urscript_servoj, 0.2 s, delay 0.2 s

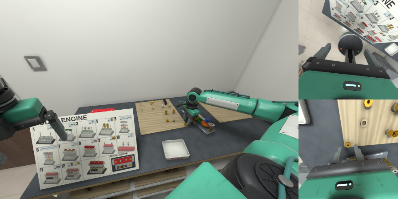R joints 92 94 -99 115 87 -83 -54, 415 -538 53, 0 1 -100, 97 -26 0, 37. L joints 117 39 -83 120 -60 99 -95, 411 122 317, 0 0 -100, 0 -100 0, 110. Torso joints 546. Base. Head -32 33. Camera 129 -49 558, 71 -44 -55, -53 -85 0
servoj([1.6109, 1.6442, -1.7274, 2.0031, 1.5257, -1.4568, -0.9466]) # right
rq_move(168) # right
servoj([2.0425, 0.6734, -1.4493, 2.0878, -1.0398, 1.7349, -1.6595]) # left
rq_move(0) # left
set_torso([0.546])
set_base([0.000, 0.000, 0.0000])
set_head([-0.5596, 0.5765])

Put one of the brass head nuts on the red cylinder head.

servoj([1.5741, 1.6336, -1.7511, 1.9995, 1.4987, -1.4080, -0.9368]) # right
